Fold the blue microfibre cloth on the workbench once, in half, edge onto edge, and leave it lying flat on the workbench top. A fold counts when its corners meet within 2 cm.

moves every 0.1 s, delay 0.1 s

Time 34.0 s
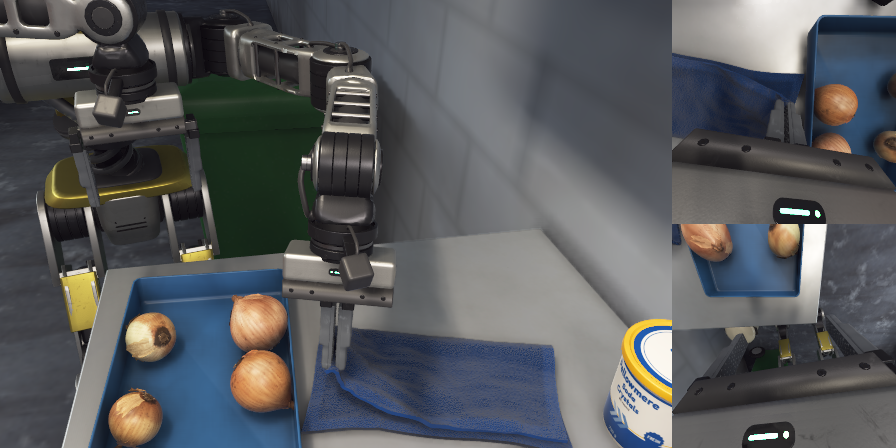C534 R440589397500600500407500464110e368532394 L499613353496596472401499510003e500565440

L506485502
L505488499
L502493499
hold
hold
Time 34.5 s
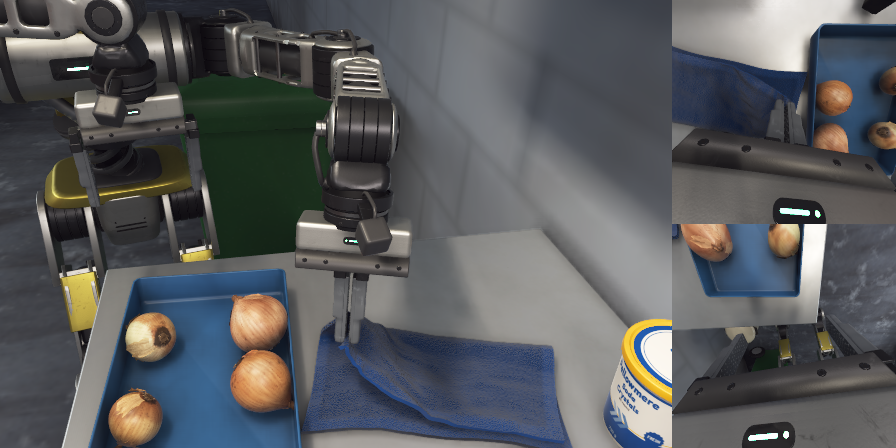C534 R440589397500600500407500464110e368532394 L502606354496596473401499510003e501561441

hold
L498501494499500500500
L497502489498500499500
L495505486497500499500
L495507487497500499500
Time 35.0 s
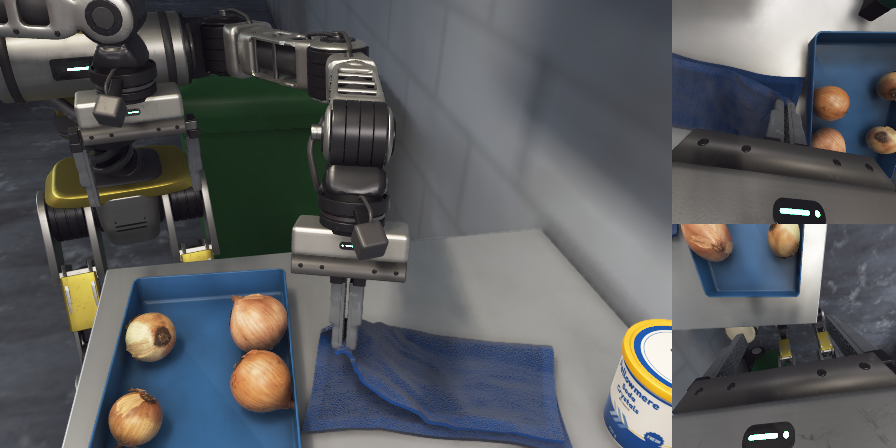C534 R440589397500600500407500464110e368532394 L501606351497596471401500510003e499562439

L495511489497500499500
L496515491
L496516493498501499500
L496516496
L497513497499500500500
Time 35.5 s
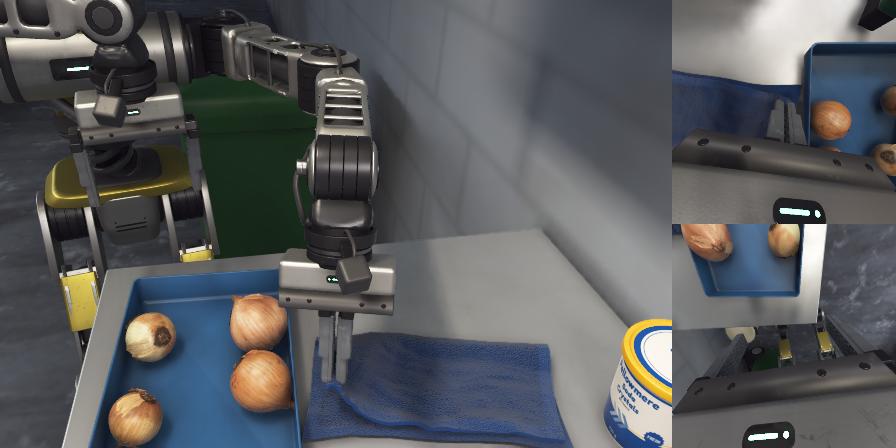C534 R440589397500600500407500464110e368532394 L499614346498594467401502510003e496565436

L498510498
L499506499
hold
hold
L499504500
L497508501
